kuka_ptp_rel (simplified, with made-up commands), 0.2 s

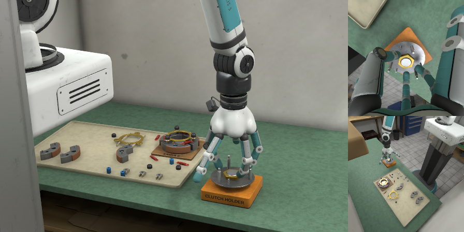R joints 18 56 104 0 20 68, 526 -152 69, 0 0 -100, 7 -100 0, 47, tips 0 -32 147, 112 -36 130, 18 25 147, -18 26 147, -112 -36 130. Torso joints 858. Base. Camera -559 -677 667, 79 49 -37, 52 -85 -2

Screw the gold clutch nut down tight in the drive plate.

PTP_REL {A1 0.06, A2 -0.04, A3 -0.06, A4 -0.13, A5 0.15, A6 -13.95}
GRIP(50.4)
